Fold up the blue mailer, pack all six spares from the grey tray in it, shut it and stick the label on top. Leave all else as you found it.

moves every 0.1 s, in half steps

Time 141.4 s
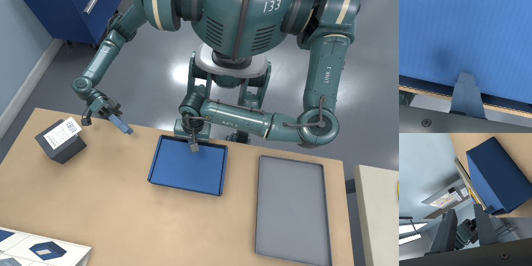C566 R441656321573519434505595532025e427644428 L492675313496599483402499518000e565612299

hold
hold
R465500515506514497514 L504466496500500500524
R429500532511526498500e508476544 L513430488e516458485
R414500542516532497500e509470549 L533428471499502511500
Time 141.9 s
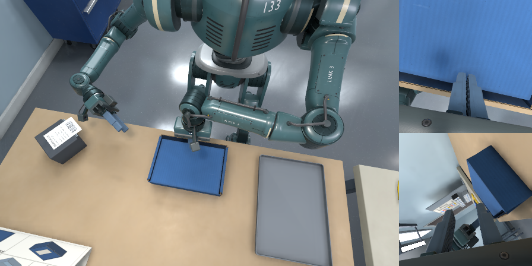C566 R434656324566520428509593535036e428642432 L494669312496599483402499518006e567608298

R413500541516532497500e511474542 L555456450500506521500
R413502538514532495500e512478537 L571476436502508526500
R414504540513532496500 L577480433500508527500
R413506541513530496500 L577480436499506525500
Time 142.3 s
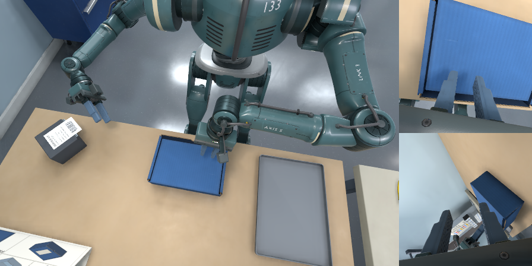C566 R416657332549527417521589541039e430636440 L507661300479596484404483523024e592605295

R413508541516530497500 L577480433500506524500
R413512541516532497500 L577482433502508526500
R413516544516532497500 L573484437500506524500
R413518544514532498500e499478517 L546488461501504516500
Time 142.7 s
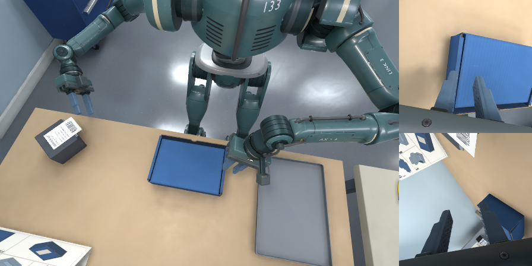C566 R398659341531535412533583545039e431633445 L523657287461591485410466527024e619606302

R411520542514532498500 L516494485
R411522542514532495500e498492504 L499500499500500500500
R419520541514530495500e501504499 L500502500
R451510526509518498500e501506499
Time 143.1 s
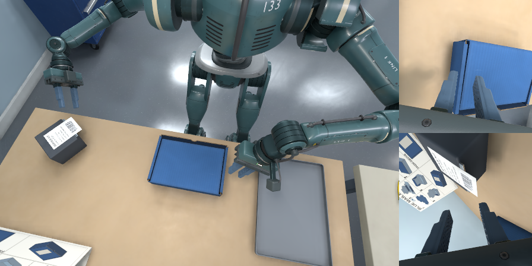C566 R380663349512544411545577544039e431631446 L525656285459590486411463528024e622605304

R482504510
hold
R500500500
R501502499500500503500
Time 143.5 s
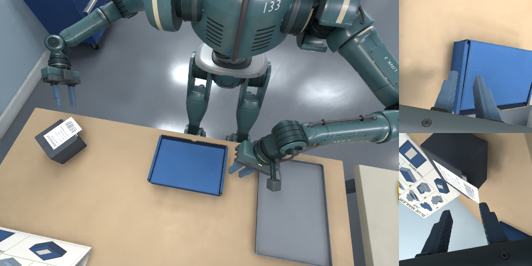C566 R377663351510545411547577544039e431631446 L525656285459590486411464528024e622606304

R506512495489500512500
R512522489479498522500
R512526486475498526500
R511524482478498523500
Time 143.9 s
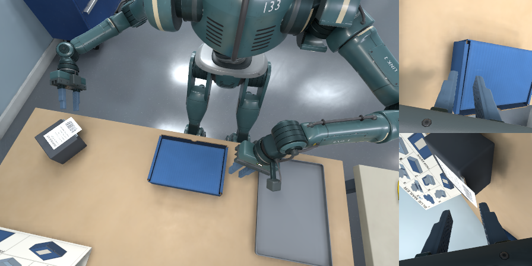C566 R379668348505533406534588533039e437640444 L525656285459590486411464528024e622606304

R508520474486498515500
R507516466
R503514462
R502512463
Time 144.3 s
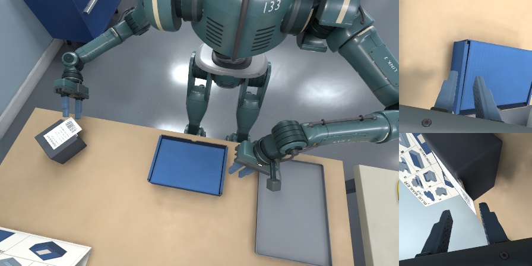C566 R380671341504530405530591529039e439645439 L525656285459590486411464528024e622606304

R501508477
hold
hold
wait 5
R500498503
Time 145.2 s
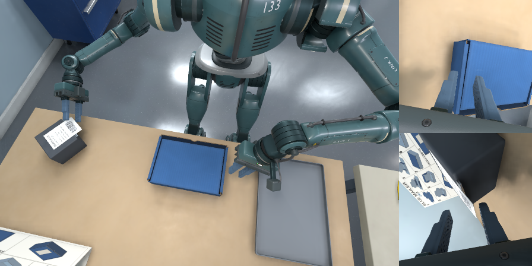C566 R381671340504530405530591530039e438646437 L525656285459590486411464528024e622606304

hold
R500500500
hold
R500500500500500500460
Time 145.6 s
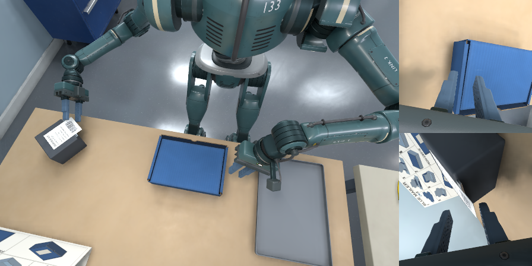C566 R381671340504530405530591530039e438646437 L525656285459590486411464528024e622606304

R500500500
hold
hold
hold
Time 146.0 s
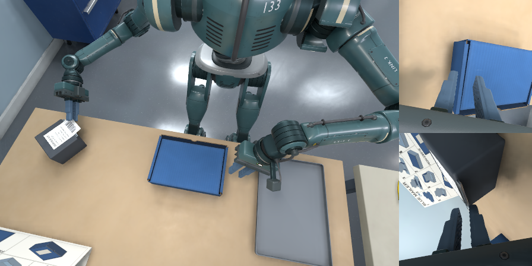C566 R381671340504530405530591530008e438646437 L525656285459590486411464528024e622606304

hold
hold
hold
hold
hold
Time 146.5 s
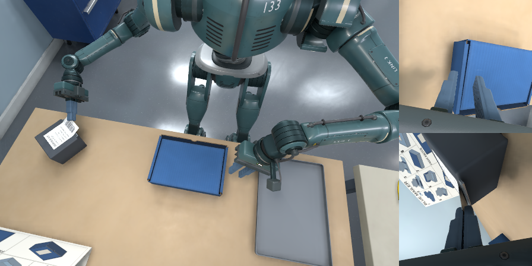C566 R380671340504529404530591529000e438646437 L525656285459590486411464528024e622606304

R501490501
R501478501
R501466504
R503462506
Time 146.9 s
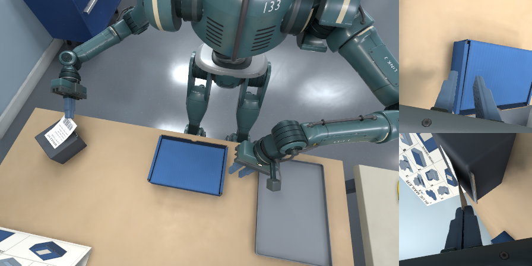C566 R381666340504530405530591530000e438644439 L525656285459590486411464528024e622606304

R503456506e495478518
R505454506e496476522
R508448509e499476523
R511448509e500478521
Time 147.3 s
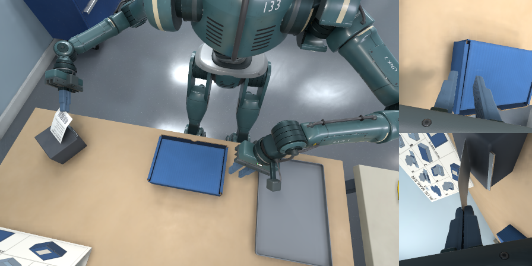C566 R382656342504530405530591530000e437640443 L525656285459590486411464528024e622605304

R507466505
R501488501
hold
hold
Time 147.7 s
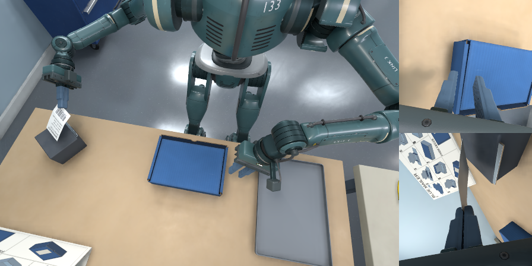C566 R383653342504530405530591530000e437638445 L525656285459590486411464528024e622605304

R545498487499494499500 L497500500501500499500
R589496471500486500500 L493500498502500496500
R610494463500482500500 L492500497500500494500
R610496463500482500500e511492515 L492500497500498494500
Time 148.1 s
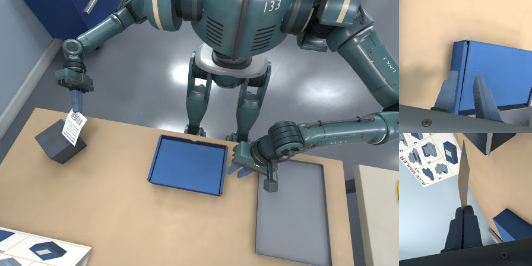C566 R400652337513530405527591532000e440638447 L524657284461591486410466527024e620605303

R608496464501482499500e506490513 L492500497502498493500
R611498465501482499500e501492507 L493500498
R608500464500482500500e497496503 L493500498502500496500
R608502464500482500500 L494500497500498494500e485492492
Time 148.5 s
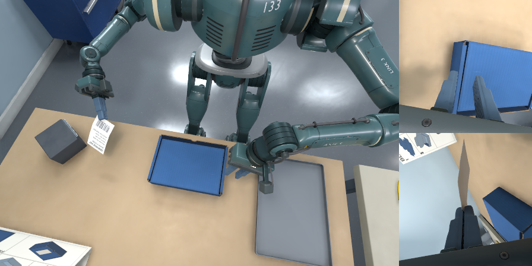C566 R423652329525531408523590536000e441636449 L522657284465593487409469526024e616605301

R608500464501482499500 L493498495502498493500e483488491
R608502464501482499500 L492500497502500493500
R608502464500482500500 L492500497503500494500
R609502466500482500500 L493500498502500496500
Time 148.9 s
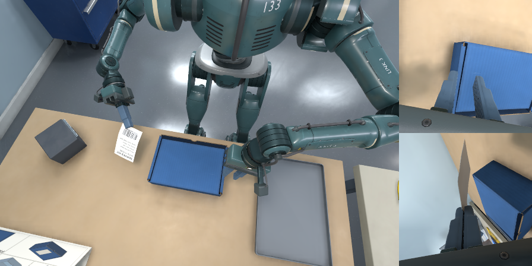C566 R446652322536531412519590539000e436636446 L520656283469594488407473525024e612603299

R609502466501482499500 L494500497500498494500
R609502466501482499500 L493500498500498494500
R608502464501482499500 L492500497502500496500
R608502464501482499500 L492500497502500496500
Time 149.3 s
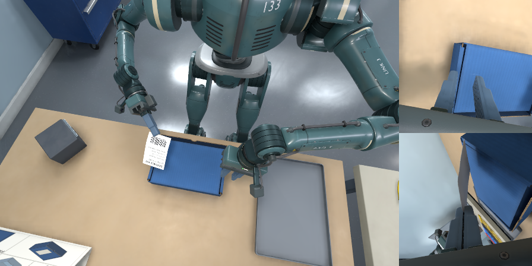C566 R468653315547531418514589542000e430640436 L519657282473596489406476524024e609602298

R609502466500482500500 L493500495502498493500
R605504467500482500500 L493500498502498493500
R586514470501484499500 L493500498500500494500
R561526478501490499500 L490500498502500496500
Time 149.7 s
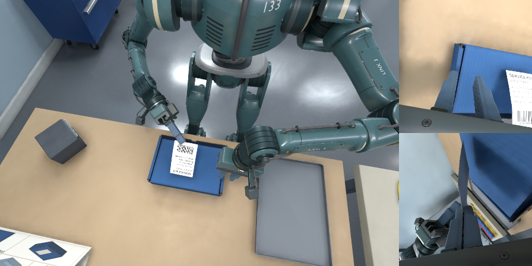C566 R488655309556531423510589544000e436653423 L518657282477597489405480523024e605602297

R530536489 L483502499502498496500
R510540496501498501500 L473504503502498493500
R500538500 L457510506501500489500
R499536501 L440514511499500487500
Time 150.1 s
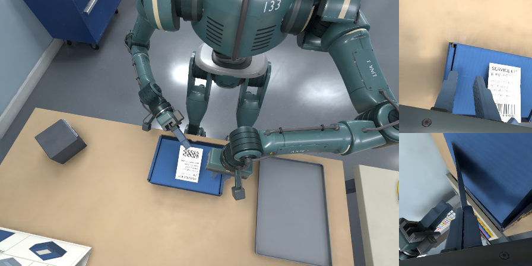C566 R490662308557532424509589544000e438655421 L510658283483598490404486523024e597602295

R499534501 L423518516499498484500
R499532501 L410520519499498484500e380494501
R500532500 L403522521499498484500
R500530500 L410524519499498484500
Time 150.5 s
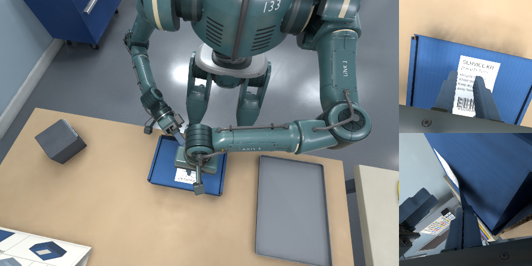C566 R490669308557532424509589544000e437655422 L492662287495599490402497521024e573601295

R500518500 L442536517499498490500
L480548507
L501550501
L501544501
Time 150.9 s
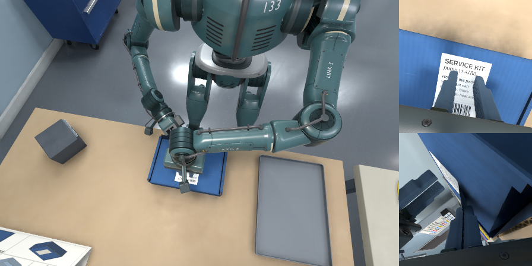C566 R490670308557532424509589544000e437654422 L487672288498599490402500520024e562606299

L500534500
L500526500
hold
L501512501
hold
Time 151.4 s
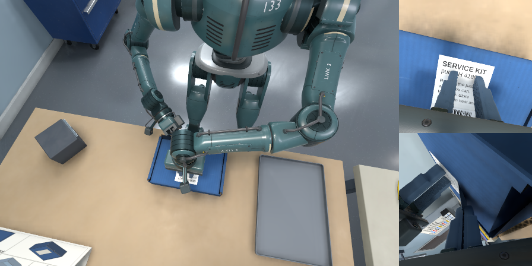C566 R490670308557532424509589544000e437654422 L487675288497599489402499520024e562608299

hold
R500500503500500500514
R500498506500498497509
R502494517499486493500e459474496
R498488531498474489500 L501510501
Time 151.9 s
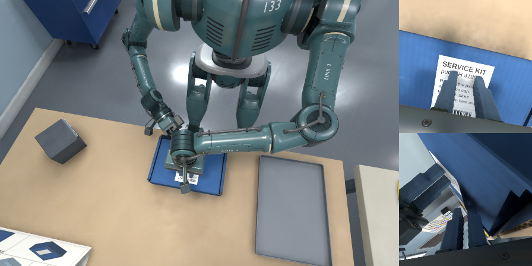C566 R491670309561530427509589544008e434652421 L487675288497599490402499520024e562608299

R474486528499474487500 L503496506
R454484520502478487500 L504484513
R436480512503482489500 L504488523
R422478506502486490500 L507504529
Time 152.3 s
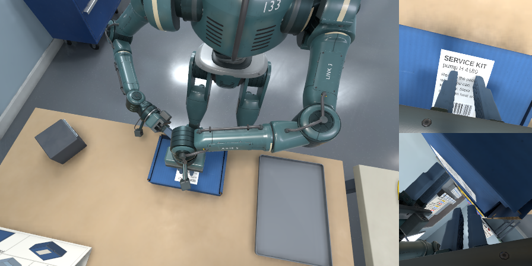C566 R482667314574525438509588546008e423644421 L487673291497599490402500520024e563608299

R415482501502488490500 L506520522
R415482501503486492500 L502522509
R415482501505486490500
R412482501505486490500 L500510503
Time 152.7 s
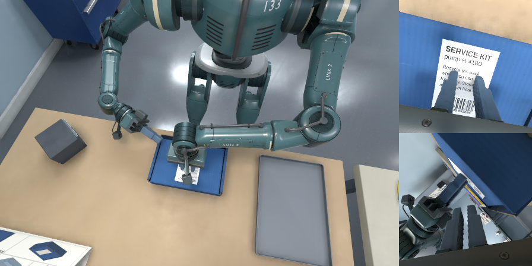C566 R465663315581522446510587549008e420641419 L488675294497599489402499520024e564609299

R412484501505486490500 L501496507e500490497
R421484502503488492500 L502484514
R449488500 L504488523
R482494500 L507506529
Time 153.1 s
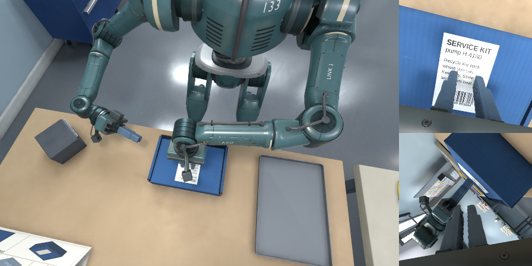C566 R449660315586518453511585552008e416639414 L489673296497599490402500520024e564607298

R500500500500498500500 L506520522
L502520509
R500502500 L500514500
L500510503
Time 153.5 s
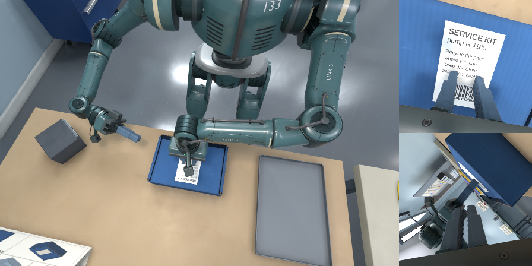C566 R449659315587518454510585552008e416639414 L489675299497599489402499520024e565609299

L501498507
L502484514
L504488523
L507504529
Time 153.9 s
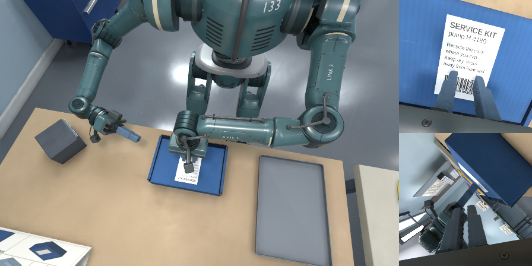C566 R449660315587518454510585552008e416639414 L490673302497599490402500520024e565608298

L506520522
L502522509
hold
L500510503
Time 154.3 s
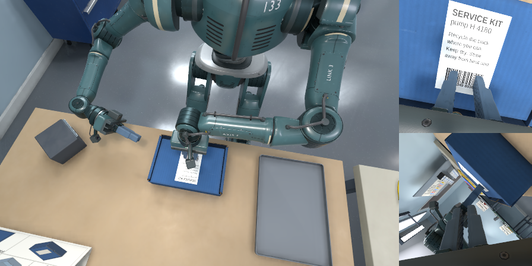C566 R449659315587518454510585552008e416639414 L490675304497599489402499520024e565610299

L501498507
L502484514
L504488523e499492499
L507504529e497496500
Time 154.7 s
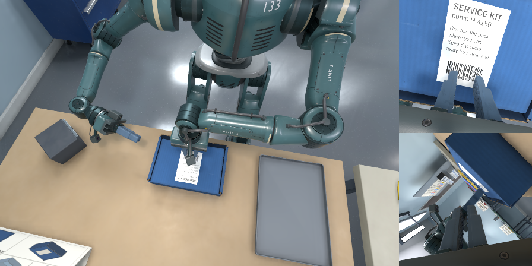C566 R449660315587518454510585552008e416639414 L491673307497599490402500520024e565609298

L504520523
L501520510
L500514500
hold
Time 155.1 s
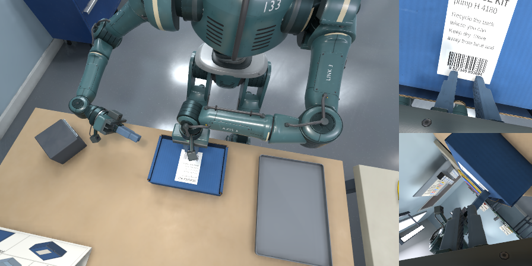C566 R449659315587518454510585552008e416639414 L492675310497599489402499520024e565609299

hold
hold
hold
R500502497
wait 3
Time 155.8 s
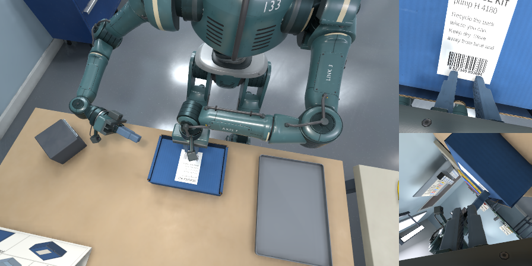C566 R449660315587518454510585552008e416639414 L492675310497599490402499520024e565609299

R499500499500500500540 L503480500501500499540
R499500499500500500540 L508448500500500500540
R500500500500500500540 L529430493498502504540
R501500501500500500540 L556436490498502510535
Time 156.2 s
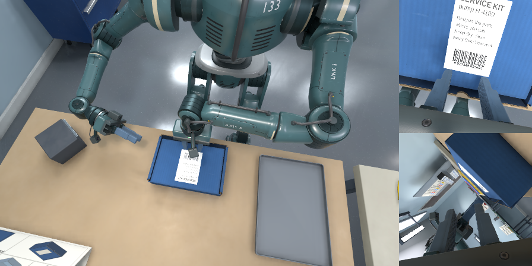C566 R449660315587518454510585552031e416639414 L494667310496599489402499521044e569605297

R500500500500500500539 L580448481496502514500
L593454478495502515500e624472488
R500500500 L600458477495502515500e635474500
L600458477496502517500e639478514
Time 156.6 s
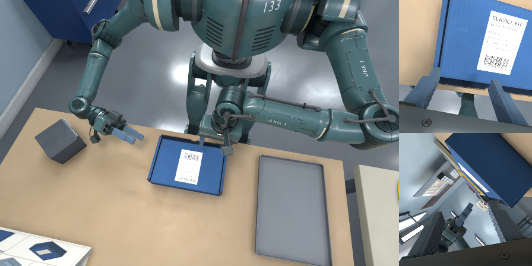C566 R449660315587518454510585552067e416639414 L512657306485598486403489523070e593600294

L603458477498502515500
L595462479496502514500
L559476487
L522490494500500503500
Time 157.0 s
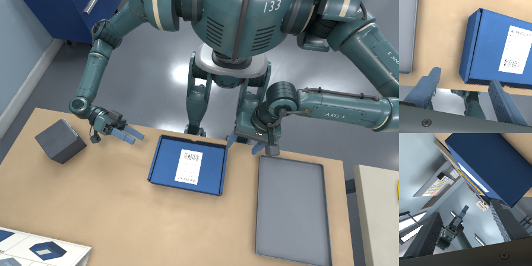C566 R449660315587518454510585551070e416639414 L531649302475596484405480524070e619597301

hold
L499502499
hold
hold
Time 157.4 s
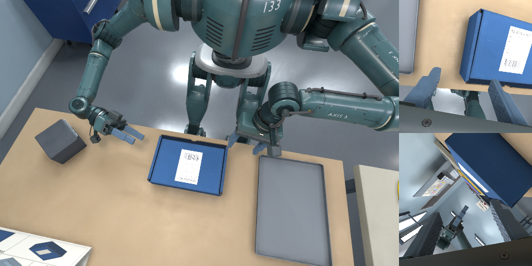C566 R449660315587518454510585552070e416639414 L531649301475596484405480524070e619597301

R500500500
R501498501 L501502499
hold
R500500500
hold
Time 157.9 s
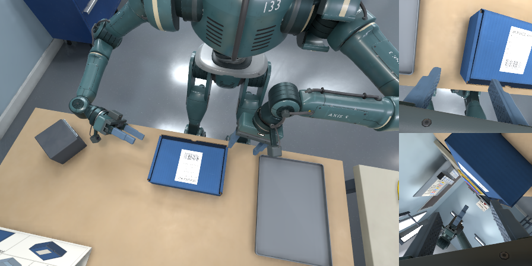C566 R449660315587518454510585552070e416639414 L531649301475596485405480524070e619597301

hold
hold
hold
hold
